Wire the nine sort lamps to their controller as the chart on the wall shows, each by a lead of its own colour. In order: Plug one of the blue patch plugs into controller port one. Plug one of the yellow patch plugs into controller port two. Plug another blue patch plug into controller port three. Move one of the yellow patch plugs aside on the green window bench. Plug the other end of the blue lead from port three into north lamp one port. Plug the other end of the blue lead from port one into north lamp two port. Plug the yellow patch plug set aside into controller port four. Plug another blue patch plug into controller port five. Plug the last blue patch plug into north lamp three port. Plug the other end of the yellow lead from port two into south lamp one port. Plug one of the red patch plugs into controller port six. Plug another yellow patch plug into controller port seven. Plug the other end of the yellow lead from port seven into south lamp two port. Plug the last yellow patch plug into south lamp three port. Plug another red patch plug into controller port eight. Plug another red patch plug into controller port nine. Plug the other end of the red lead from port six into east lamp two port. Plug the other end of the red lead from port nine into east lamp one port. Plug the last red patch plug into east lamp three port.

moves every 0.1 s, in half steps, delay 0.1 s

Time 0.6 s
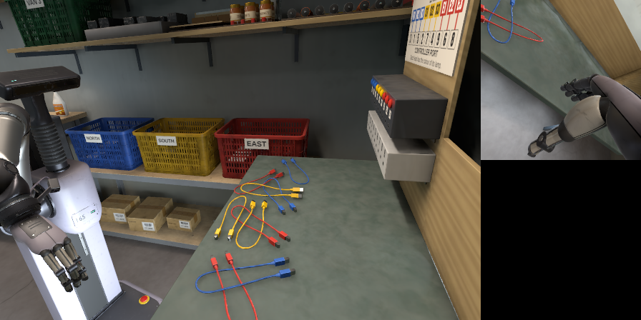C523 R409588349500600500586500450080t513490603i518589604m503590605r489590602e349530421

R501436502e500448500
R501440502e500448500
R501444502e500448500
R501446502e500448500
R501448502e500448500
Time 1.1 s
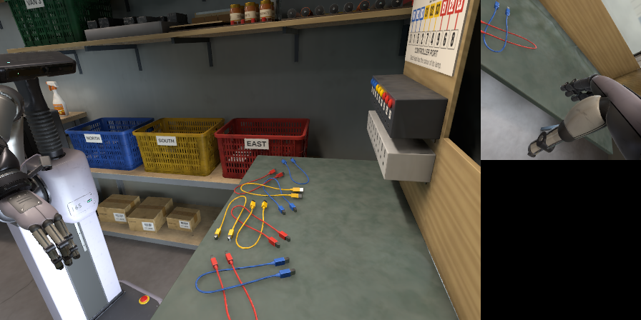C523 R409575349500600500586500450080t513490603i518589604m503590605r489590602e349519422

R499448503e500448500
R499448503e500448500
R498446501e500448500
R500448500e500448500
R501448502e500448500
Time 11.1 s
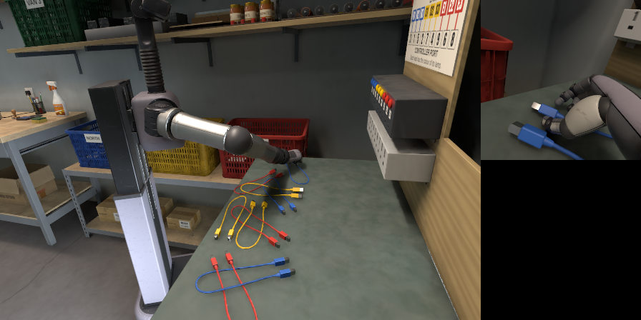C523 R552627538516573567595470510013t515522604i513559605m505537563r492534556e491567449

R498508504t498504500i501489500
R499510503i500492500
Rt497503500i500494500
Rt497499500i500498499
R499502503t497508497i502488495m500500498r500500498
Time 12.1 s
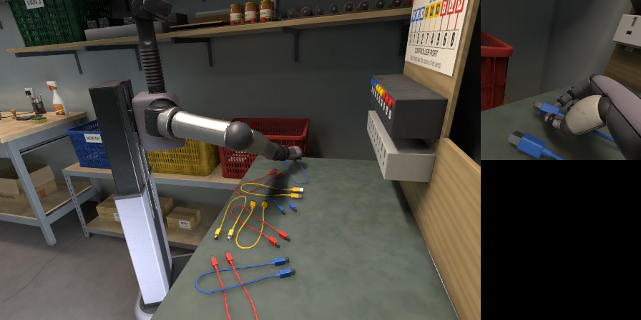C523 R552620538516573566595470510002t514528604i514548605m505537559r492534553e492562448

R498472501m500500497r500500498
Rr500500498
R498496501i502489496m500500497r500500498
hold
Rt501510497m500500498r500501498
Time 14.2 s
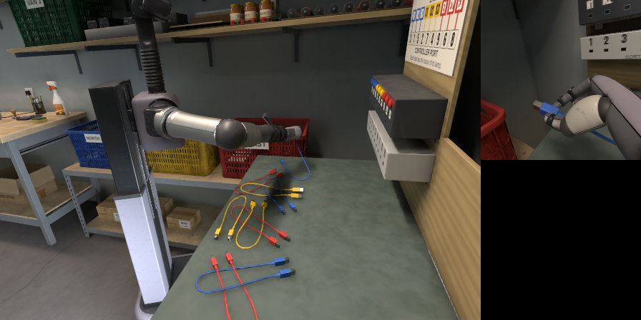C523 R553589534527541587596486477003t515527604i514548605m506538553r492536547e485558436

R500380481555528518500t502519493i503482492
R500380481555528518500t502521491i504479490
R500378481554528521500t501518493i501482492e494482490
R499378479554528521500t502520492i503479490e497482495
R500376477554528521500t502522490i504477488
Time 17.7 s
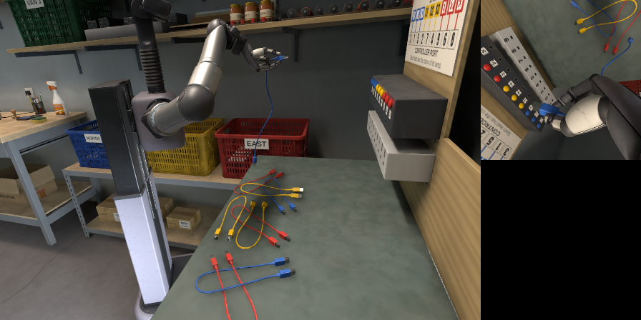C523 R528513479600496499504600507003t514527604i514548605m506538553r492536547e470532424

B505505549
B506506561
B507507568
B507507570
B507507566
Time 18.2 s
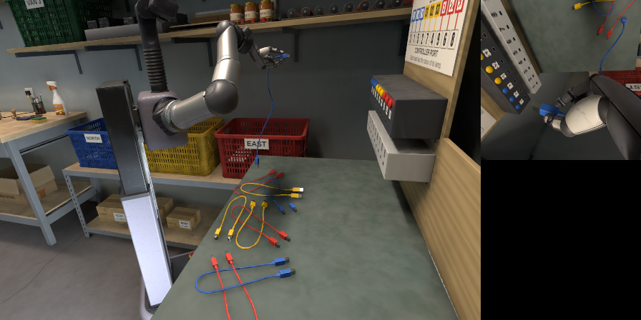C523 R535513508598496519502600507003t514527604i514548605m506538553r492536547e490532444

Rt500511497i502487496 B506505556
B505504542
B503502526
hold
R496498500
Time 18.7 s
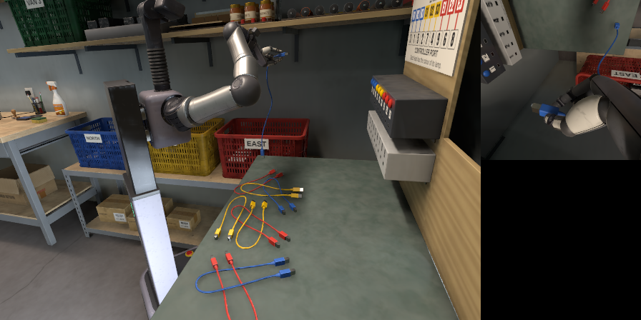C523 R537513531594496534501600507003t513527604i515548606m506538553r492536547e501532458

hold
Rt501510497i501488495
Rt500510497
hold
hold
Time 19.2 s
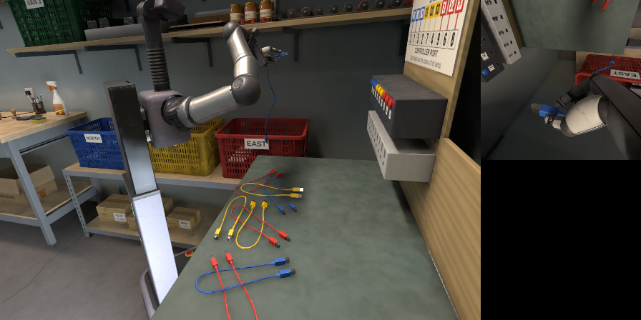C523 R536513531594496534501600507003t513527604i514548606m506538553r492536547e501532458

hold
R498500501
R498506501t501511496
R499514498
R498524497500502500500
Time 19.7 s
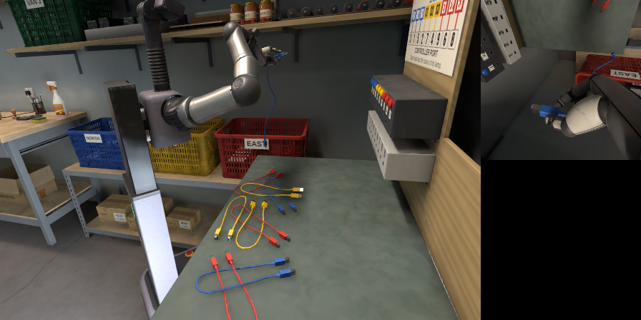C523 R536513530594496534501600507003t512527604i514548606m506538553r492536547e500533457

R499530494t502512497i501487495
R497534495
R498534497
R499532498
R498530501
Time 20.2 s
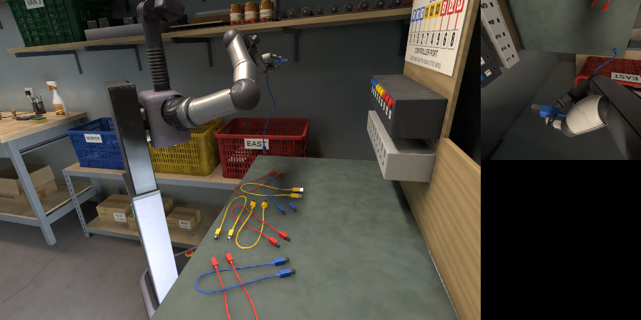C523 R536520529594496533502600508003t512527604i513548605m506538553r492536547e499536454

R498528501t502511497i502488496
R498528501t502510497i502489496
R498528501
R498532501t501509497
R504540502i502490496
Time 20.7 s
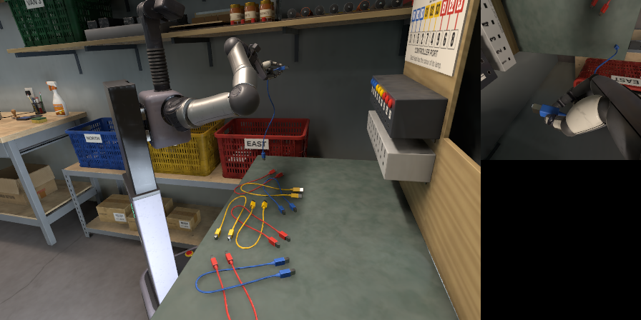C523 R536526529594496533501600507003t513527604i513548606m506538553r492536547e498538451

R513552502
R532560499
R552562497t501511497i501488496
R576560495t502512496i502487495
R594554493i502487495
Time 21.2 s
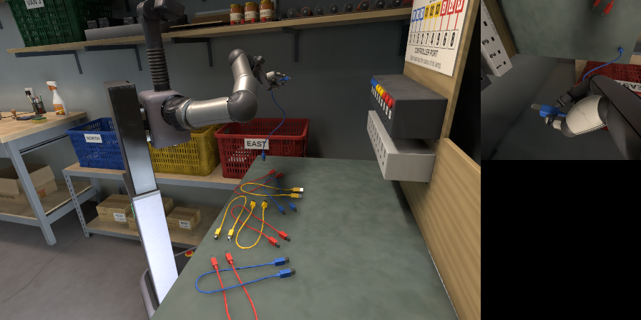C523 R543538529594496533501600508003t512527604i513548606m506538553r492536547e497544448

R604550492t502515495i503484493
R607548492t502517494i502482492
R604554492t502519493i503480491
R601560494t503522491i503477489
R592570494t505524490i501475487
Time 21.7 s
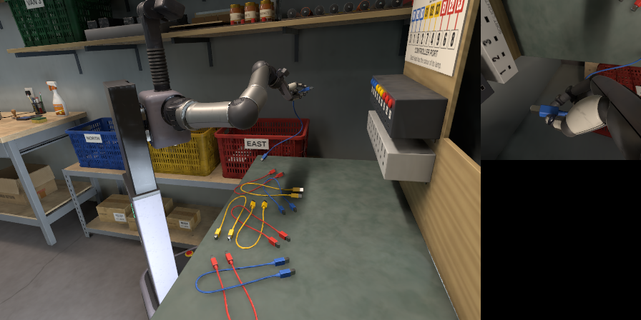C523 R565549527594496533501600508002t511528604i516547606m506538553r492536547e497548448

R587578497t506524489e515528514
R580586497t506523490i505477488
R576592499t505521492i504479490
R574594500t505519493i504480491
R573594498t503517494i503482492
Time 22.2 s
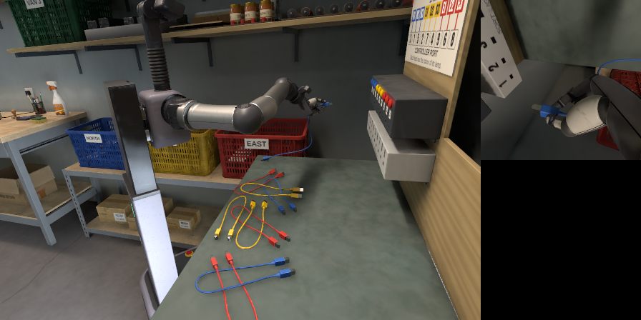C523 R581565526594496533501600507002t512528604i513547605m506538553r492536547e500552451

R574588500t502516494i503483493
R573578501t501515495i502485493
R574558503t502514495
R573540506t504514495i499484493
R567520507t505517494i504482492
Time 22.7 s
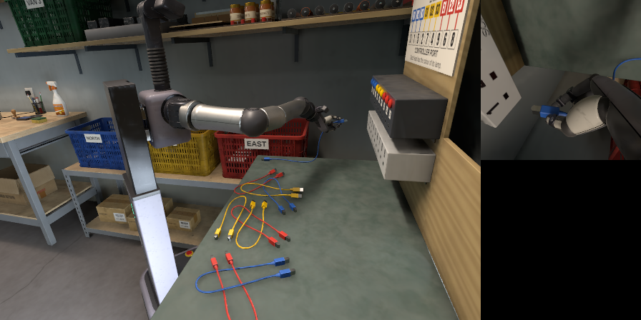C523 R599584526594496533501600507002t512528604i513548605m506538553r492536547e506557460

R556506509t504521491i504478489
R542498508t503523490i505476488
R529496506t502520492i504479490
Rt501513496i502485494
Rt501510497i502488496
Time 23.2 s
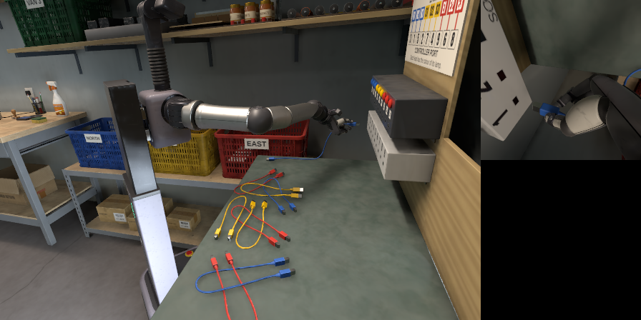C523 R610586527594496533501600507002t514528604i514548605m506538553r492536547e509557468

Rt500510497
R498496501i502489496
Rt500510497
Rt500509497
hold
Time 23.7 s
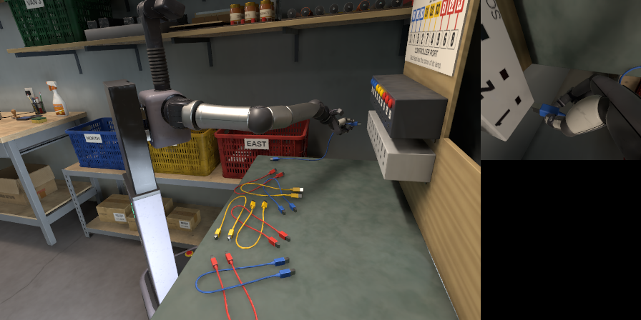C523 R610586527594496533501600507003t513527604i514548606m506538553r492536547e510557468

Rt501510497
hold
Rt501512496i502488495
hold
R500498500
R503498498502502503500
R510496497502504508500
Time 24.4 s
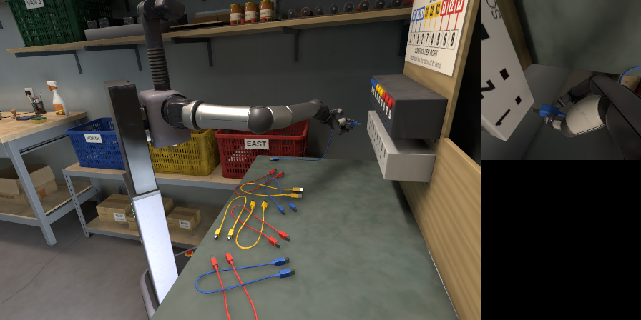C523 R610586527594496533501600507003t513527604i514548605m506538553r492536547e510557469

R517494493504506514500
R519492493505506516500
R517494493505506516500
R510494497
hold
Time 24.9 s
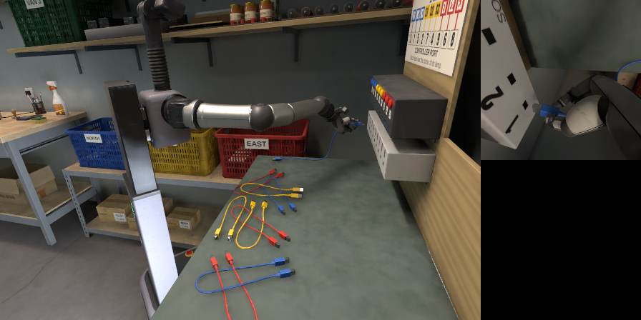C523 R614585525596505529492599511003t513527604i514548605m506538553r492536547e511556473

R498496501501502502500
hold
hold
hold
hold
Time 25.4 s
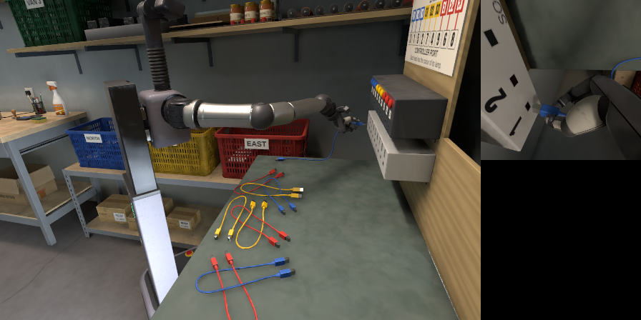C523 R614585525596506528491599511003t512527604i514548605m506538553r492536547e511556474

hold
hold
hold
R502498496503498501500
R505498492505498501500
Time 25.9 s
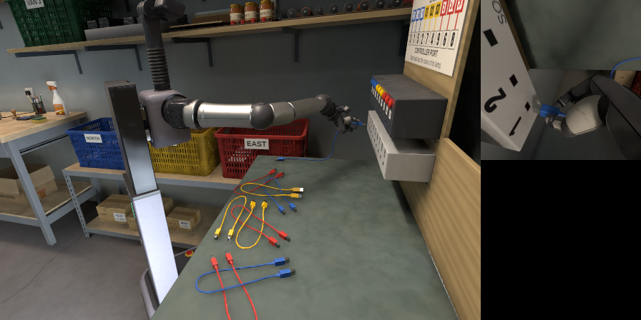C523 R614585525596506528491599511003t512527604i514548605m506538553r492536547e511556474

R508498493
R509498495
hold
R504496502
R500496504
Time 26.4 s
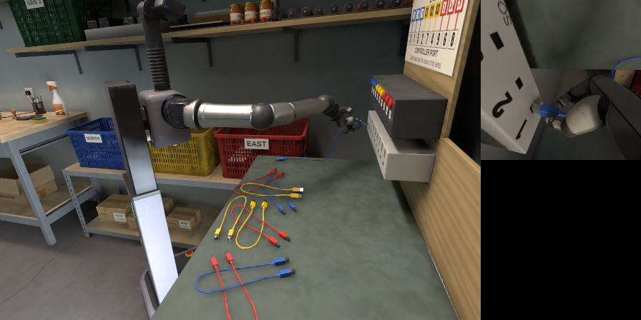C523 R616585524595506529490599514003t512527604i514548605m506538553r492536547e512556475

R501496506
hold
R501498502500498500500
R500498496500488500500
R497498488500476500500
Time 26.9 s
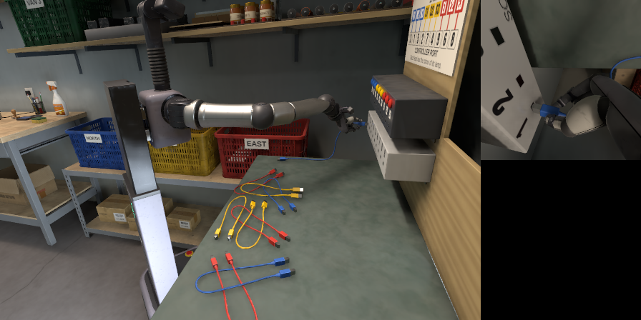C523 R617585524595506530490599514003t512527604i514548605m506538553r492536547e512557476

R499498482500466500500
R498496480500462500500
R499496487500470500500t501513496i502486495
R502496492499482498500t503516494i503483493
Rt503519493i504481491
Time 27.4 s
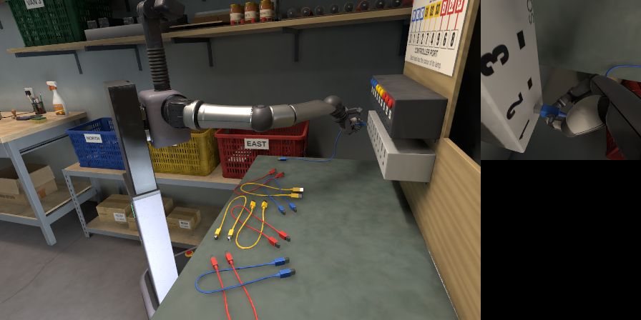C523 R617585522586506550486598511003t512528604i513548605m506538553r492536547e512558475

Rt503521492i504478490
Rt504523490i505475487
Rt504526489i505474486
Rt504524489
Rt504523490i505475487
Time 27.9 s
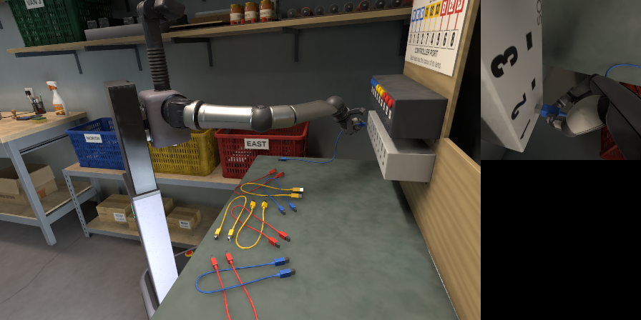C523 R617585522585506552487599510001t511529604i514548605m506538553r492536547e512558475

Rt504522490i504476488
Rt504520492i504477489
Ri504478490
Rt505528486i506469482
Rt507533481i508464476
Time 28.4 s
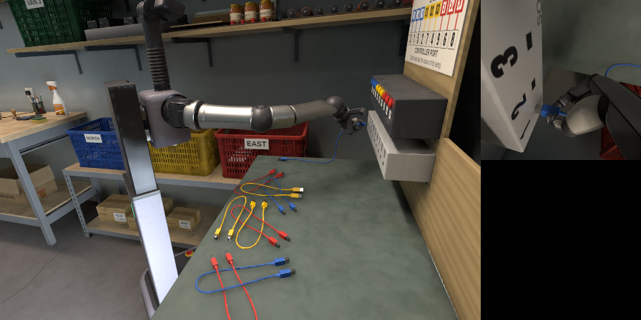C523 R617585522585506552487599510001t511529604i513548606m506538553r492536547e512558475

R501498502t507535480i509463475
hold
hold
R502496503
R504496502
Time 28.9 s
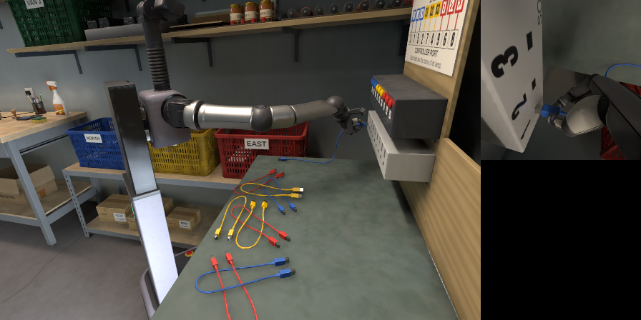C523 R617585522585506552487599510001t511530603i513548606m506538553r492536547e512558476

R507496500
R508496498
R510496497
R508498498
R506496499
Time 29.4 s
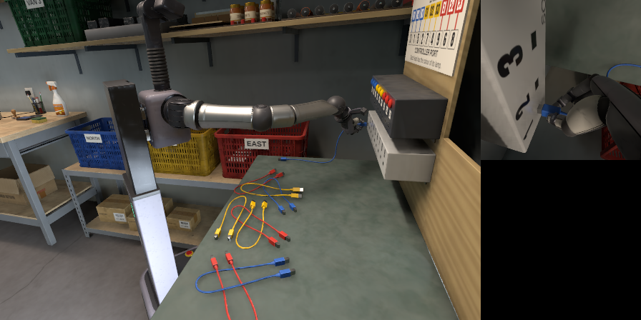C523 R618585522585506552486599510000t511530603i513548606m506538553r492536547e512558478

hold
hold
hold
R503496501t504519492i504478490
R501498502t501500500i500499500
R498498501t500498500i500501500
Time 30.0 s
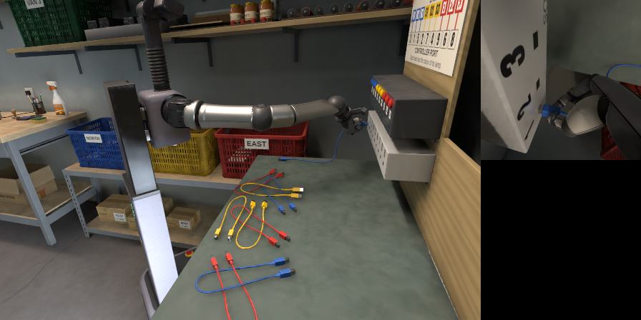C523 R618585522585506552486599510001t510530603i513549606m506538553r492536547e512558478

R497498502t500497500i499502500
Rt500497500i499503499
R495496503499500498500t501495500i499506499m500500502r500499502
R493496504493504492500t502495501i500505499m500500503r500498505
R491496505486508485500t502497501i500503500m500499504r500498506
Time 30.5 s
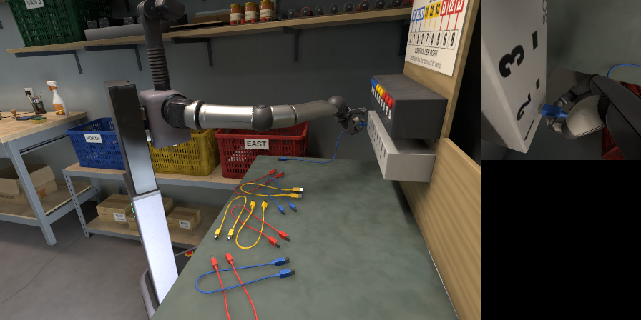C523 R618585522586506551488599510010t511524603i512555605m506538554r492535548e512558477

R491498505483512480500m500499506r500498505
R490498503483510480500r500500504
R492496502489508486500m500501503r500500503
Rm500500502
Rm500500502
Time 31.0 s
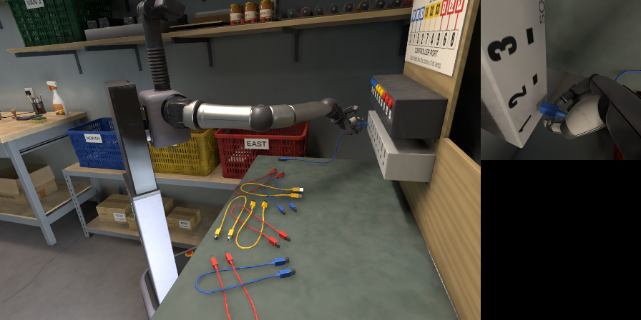C523 R617585522589500545500600500011t512523604i513556605m506537560r492534555e511557472

hold
hold
Rt500504500i500495500m500500501
R497498502
Rt500504500i500494500
Rt500504500i500499500
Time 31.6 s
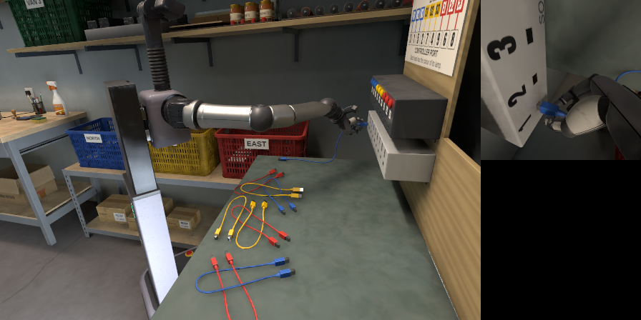C523 R617585522589500545500600500006t512526604i513553606m506537562r492534555e511557472

R498498501t500504500
Rt500504500
Rt500504500
Rt501507498i502490497
Rt503520491i505475489m500500498r500500498
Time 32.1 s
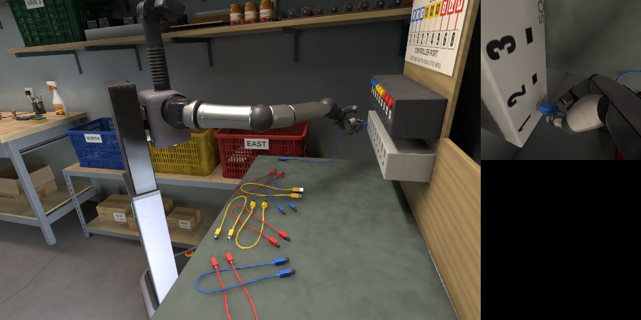C523 R617585522589500545500600500002t512530605i513553606m506537562r492534555e511557472

Rt505532481i507464479m500500497
Rt506535479i508464477r500500497
Rt506535479m500500497
Rm500500497r500500498
Rr500500498
Rm500500497r500500498
R502496499
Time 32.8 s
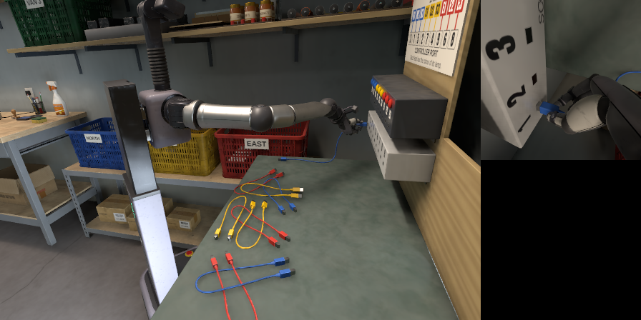C523 R617585522589500545500600500000t512532604i513550605m506537557r492534551e511557472

R505496497m500500498r500500498
R510496494t506534479m500500498r500501498
R514496492
R517494490
R519494489m500501498r500501499
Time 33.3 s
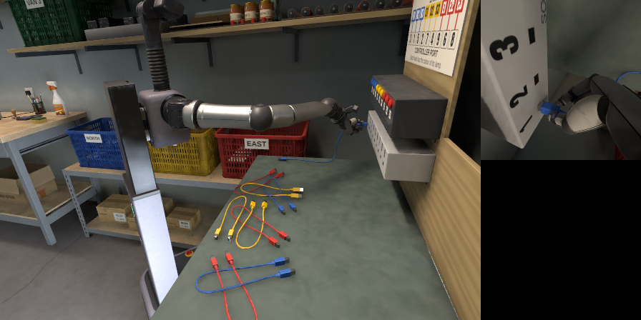C523 R618585522589500545499600500000t511533603i513551605m506537554r492535548e511557474

R521494488
R522496487t508532481r500501499
hold
hold
hold
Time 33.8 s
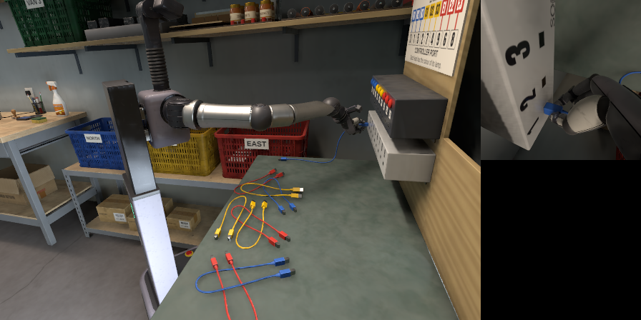C523 R620584521589501546499600500000t508534602i513552605m506538552r492536547e512558476

hold
Rt509530482i508464478
R510498494t504516494i503481493
R509498495t500499500i500500501
R505498497t501498500i500502500
R500498500t501497500i500502500
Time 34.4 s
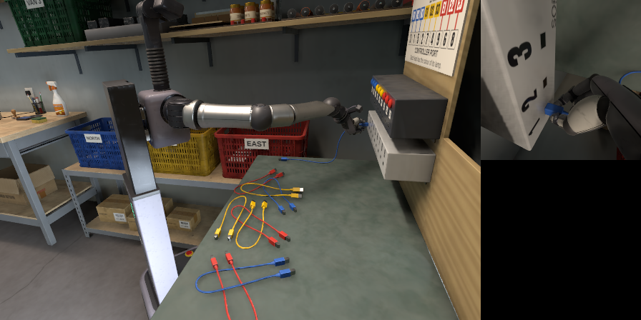C523 R621584520589500545500600500002t507532603i512554606m506538552r492536547e512558476

R490500506t501497500i500503499
R482498506t502494500i500504499m500499502r500499502
R474498504t504492501i500501499m500499505r500499504
R465498500t504494501i500499500r500499504
R448498498499498498500t503497501m499500505r500499505
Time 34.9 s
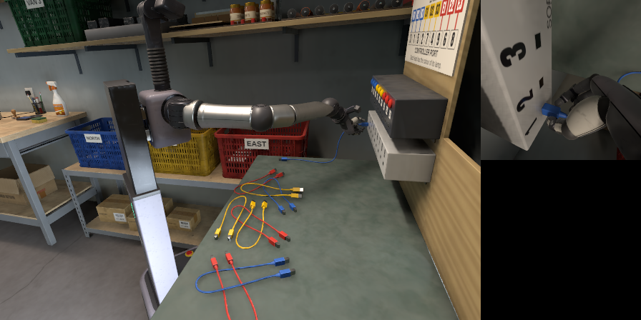C523 R618585521589500545500600500010t511524603i513557605m506537556r492535550e511557472

R432498499496498498500t502499501r500499504e474500432
R420500503487494494500r500499504
R417504509478490490500m500500502
R420508515468484484500
R427512518458478481500m500500502
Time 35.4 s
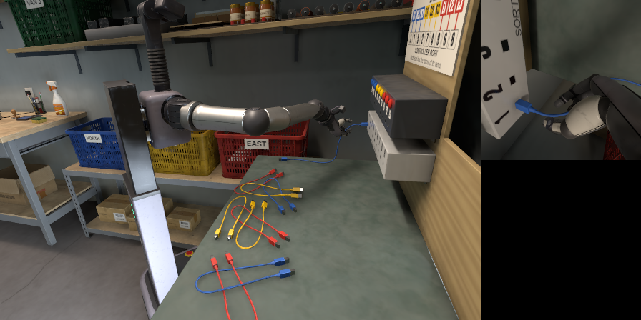C523 R602586521587501549505599489011t512523604i513556605m505537560r492534555e505556458

R433514521452474477500m500500502
R439518522446472476500
R442520523446472476500m500500502
R442522523446470476500
R442522523445470477500
